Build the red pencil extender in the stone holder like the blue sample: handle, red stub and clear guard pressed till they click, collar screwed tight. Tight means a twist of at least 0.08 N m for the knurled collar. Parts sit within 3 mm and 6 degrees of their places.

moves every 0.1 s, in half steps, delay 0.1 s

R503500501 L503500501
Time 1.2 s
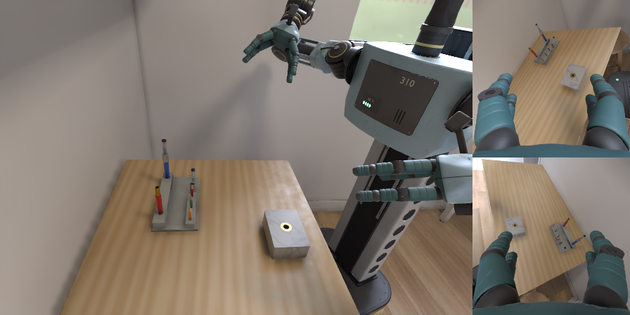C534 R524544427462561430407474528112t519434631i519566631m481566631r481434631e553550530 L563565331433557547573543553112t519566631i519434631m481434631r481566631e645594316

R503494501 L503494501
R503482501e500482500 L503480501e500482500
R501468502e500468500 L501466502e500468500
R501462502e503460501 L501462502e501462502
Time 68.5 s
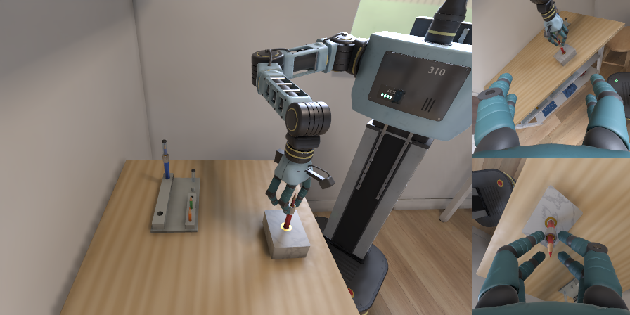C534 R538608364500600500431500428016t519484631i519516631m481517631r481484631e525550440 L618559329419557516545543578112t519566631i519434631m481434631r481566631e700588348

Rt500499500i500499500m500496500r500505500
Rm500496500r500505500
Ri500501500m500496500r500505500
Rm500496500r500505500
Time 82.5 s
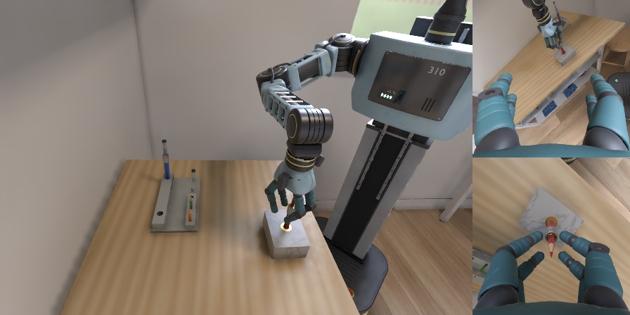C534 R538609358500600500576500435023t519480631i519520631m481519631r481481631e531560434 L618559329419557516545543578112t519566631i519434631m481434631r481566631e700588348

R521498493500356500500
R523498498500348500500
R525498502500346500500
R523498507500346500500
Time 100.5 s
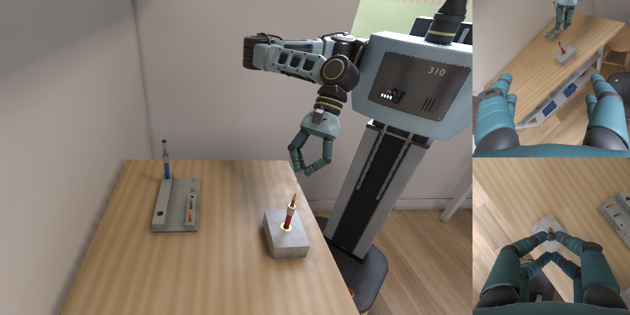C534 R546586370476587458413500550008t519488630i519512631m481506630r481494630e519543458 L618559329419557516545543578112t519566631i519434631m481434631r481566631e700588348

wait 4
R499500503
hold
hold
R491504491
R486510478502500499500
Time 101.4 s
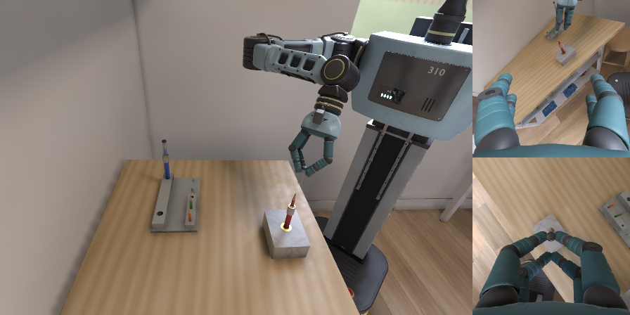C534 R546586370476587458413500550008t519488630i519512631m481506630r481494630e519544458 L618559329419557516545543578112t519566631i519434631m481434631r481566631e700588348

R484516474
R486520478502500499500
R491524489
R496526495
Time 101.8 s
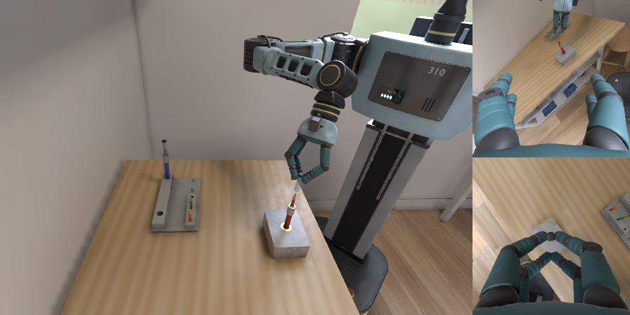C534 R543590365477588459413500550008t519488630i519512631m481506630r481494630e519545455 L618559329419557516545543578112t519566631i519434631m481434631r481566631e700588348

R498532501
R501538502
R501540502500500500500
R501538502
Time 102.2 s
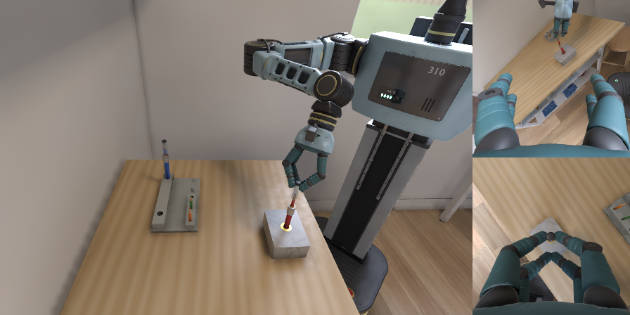C534 R543595365477588459413500550008t519488630i519512631m481506630r481494630e520547455 L618559329419557516545543578112t519566631i519434631m481434631r481566631e700588348

hold
hold
R501504502
hold
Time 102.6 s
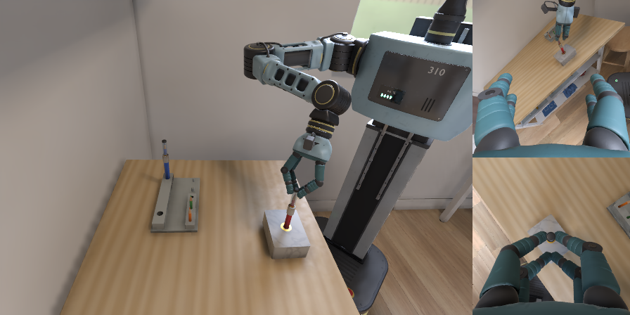C534 R543599365477588459413500550008t519488630i519512631m481506630r481494630e520549455 L618559329419557516545543578112t519566631i519434631m481434631r481566631e700588348

hold
hold
Rt500515493i500477488m500479488r500521488
R500500504t500526484i500462473m500465473r500535473
R500502504t500533476i500454459m500458459r500542459e500496500
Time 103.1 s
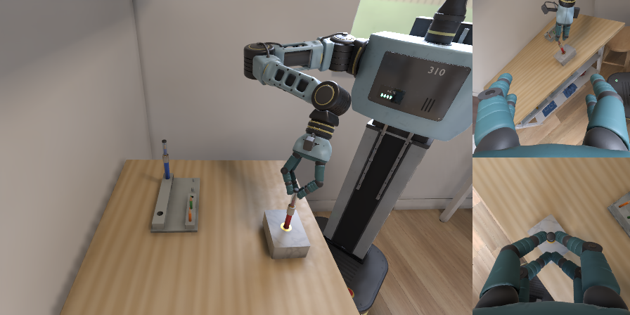C534 R543599365477588459413500550007t519488630i519511631m481505630r481495630e520549455 L618559329419557516545543578112t519566631i519434631m481434631r481566631e700588348

R499504503t500532478e500496500
R501510502t500530479i500454458e501500497
R501516502e501504497
R501520502
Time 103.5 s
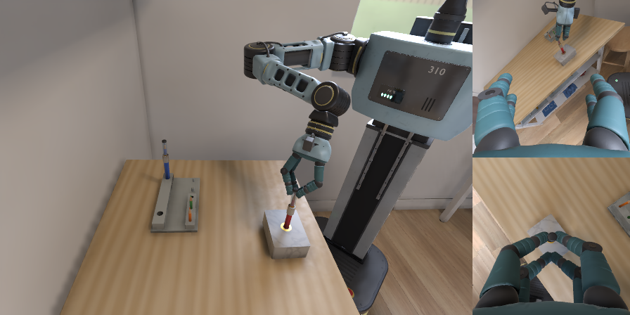C534 R543600365476588459413500550005t519490629i519511631m481505629r481496629e520549455 L618559329419557516545543578112t519566631i519434631m481434631r481566631e700588348

R501522502
hold
hold
R499518503
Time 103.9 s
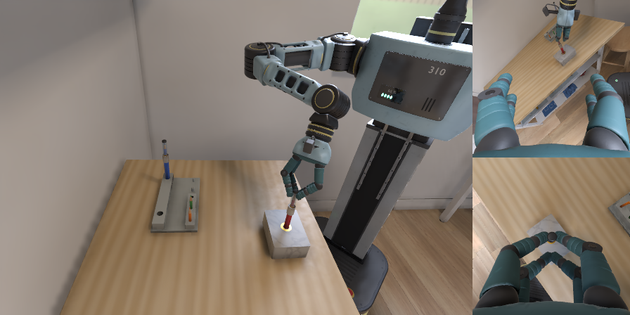C534 R543601365476587458413500550005t519490628i519512631m481505629r481496629e520549455 L618559329419557516545543578112t519566631i519434631m481434631r481566631e700588348

hold
hold
R499510503
R499502503
R499496503
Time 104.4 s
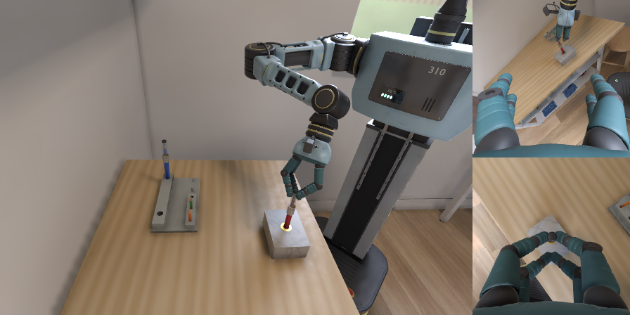C534 R543601365476587458413500550005t519490628i519511631m481505629r481496629e520549455 L618559329419557516545543578112t519566631i519434631m481434631r481566631e700588348

R499492503
R500492504
hold
hold
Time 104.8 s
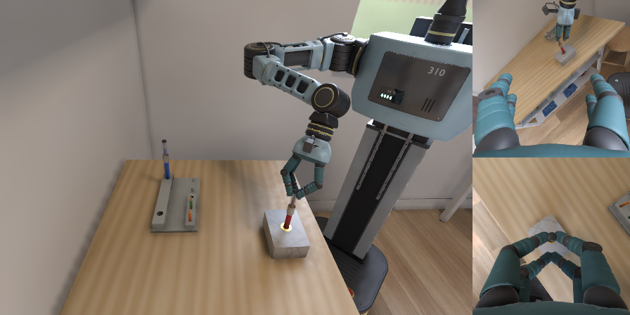C534 R543600365476588459413500550005t519490628i519511631m481505629r481496629e520549455 L618559329419557516545543578112t519566631i519434631m481434631r481566631e700588348

hold
R501498502t500516491i500471483m500475483r500525483
R501500502t501500500i500501500m500501500r500501500
Rt500498500i500502500m500502500r500498500
Rt500497500i500504500m500504500r500496500
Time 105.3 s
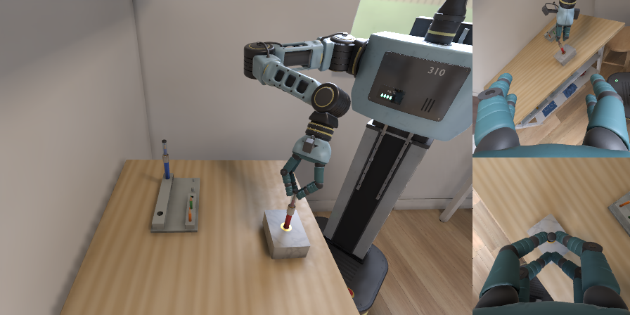C534 R543600365476588459413500550010t519488629i519514631m481507630r481494630e520549455 L618559329419557516545543578112t519566631i519434631m481434631r481566631e700588348

Rt500492500i500507499m500511500r500488500
R499500503t500490502i500508500m500511501r500488501
Ri500505500m500510501r500490501
Rt500498502r500494501
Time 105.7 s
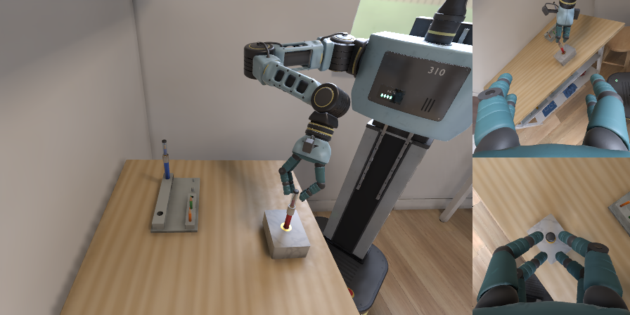C534 R543600365477588459413500550026t519478630i519520631m481517631r481483631e520549455 L618559329419557516545543578112t519566631i519434631m481434631r481566631e700588348

R504494509
R511486519m500502500
R516476530t500491500i500510500m500511500r500489500
R522468538r500489500
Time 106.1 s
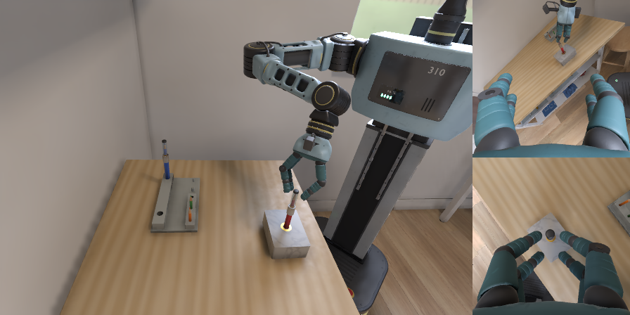C534 R544598367476588459413500550028t519477631i519522631m481522631r481479631e519548457 L618559329419557516545543578112t519566631i519434631m481434631r481566631e700588348

R525458546
R528448553
R533440558m500502500
R534436561
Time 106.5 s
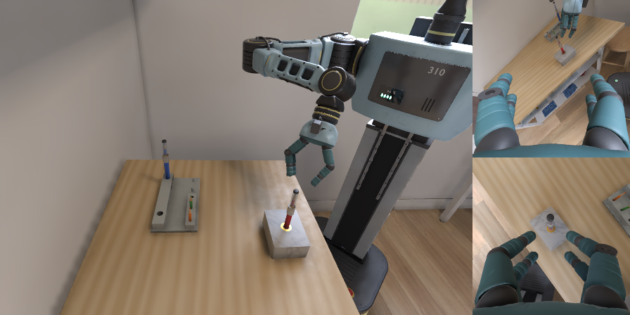C534 R549591375477588458413500550044t519470631i519530631m481530631r481470631e518545461 L618559329419557516545543578112t519566631i519434631m481434631r481566631e700588348

R533442558
R526452547
R518468534
hold
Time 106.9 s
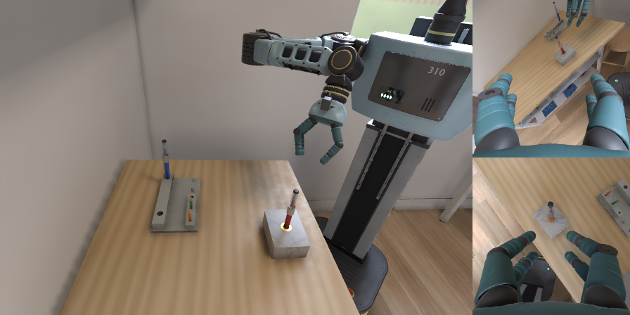C534 R553582383476588458413500550045t519470631i519530631m481530631r481470631e518541465 L618559329419557516545543578112t519566631i519434631m481434631r481566631e700588348

R504492509
hold
hold
hold
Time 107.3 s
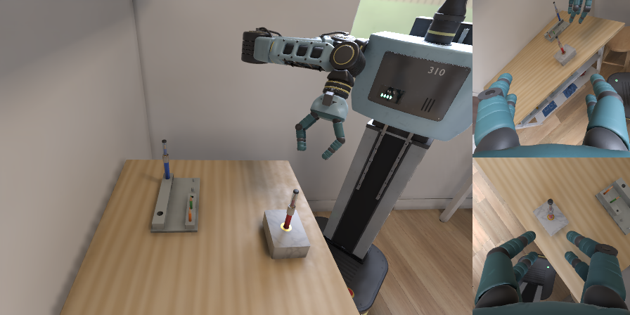C534 R554582384477588459413500550045t519470631i519530631m481530631r481470631e518541465 L618559329419557516545543578112t519566631i519434631m481434631r481566631e700588348

hold
hold
hold
hold
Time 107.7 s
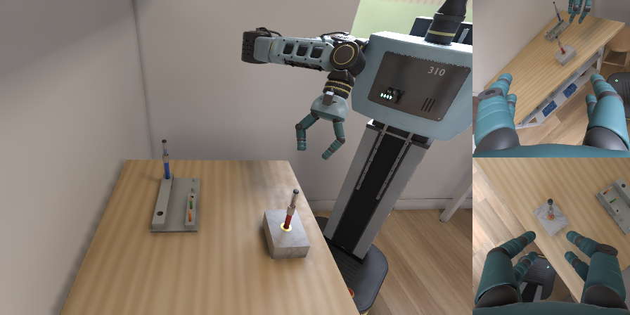C534 R554582384477588459413500550045t519470631i519530631m481530631r481470631e518541465 L618559329419557516545543578112t519566631i519434631m481434631r481566631e700588348

hold
hold
hold
hold
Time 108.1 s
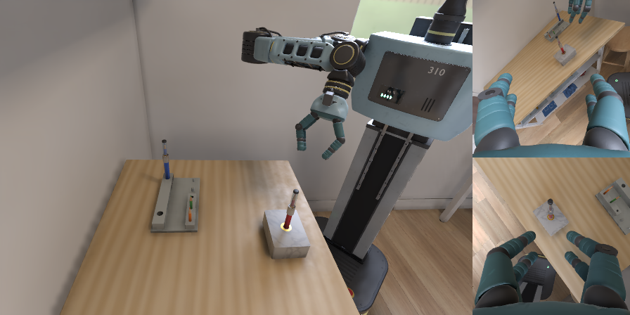C534 R554582384477588459413500550045t519470631i519530631m481530631r481470631e518541465 L618559329419557516545543578112t519566631i519434631m481434631r481566631e700588348

done
